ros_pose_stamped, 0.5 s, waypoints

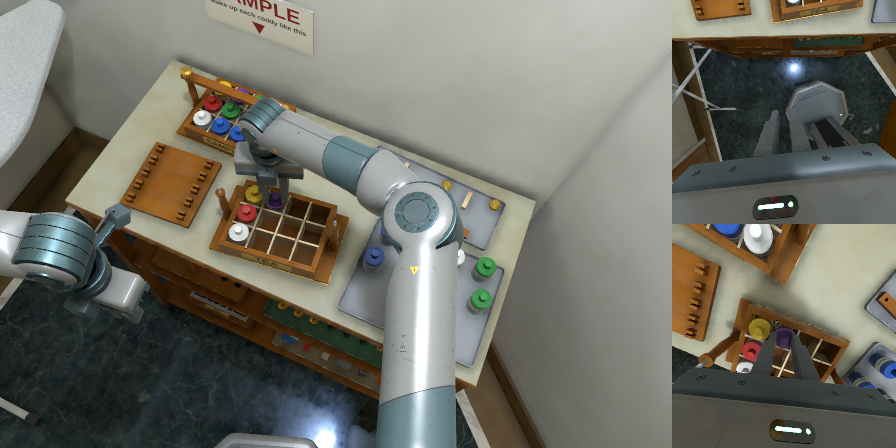R 710 -6 78, 0 0 -100, 0 -100 0, 27. L 393 181 247, 0 0 -100, -23 -97 0, 17. Base. Camera 175 -137 1087, 43 0 -90, 7 -100 3
right_pose: {position: {x: 0.7104, y: -0.0057, z: 0.0778}, orientation: {x: -1.000, y: 0.001, z: 0.000, w: 0.000}}
right_gripper: {position: 0.0275}
left_pose: {position: {x: 0.3925, y: 0.1809, z: 0.2472}, orientation: {x: 0.993, y: -0.114, z: 0.000, w: 0.000}}
left_gripper: {position: 0.0170}
base: {forward: 0.0000, left: 0.0000, turn_left: 0.000}

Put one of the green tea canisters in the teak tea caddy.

right_pose: {position: {x: 0.6981, y: -0.0530, z: 0.1152}, orientation: {x: -1.000, y: 0.009, z: -0.001, w: 0.000}}
right_gripper: {position: 0.0305}
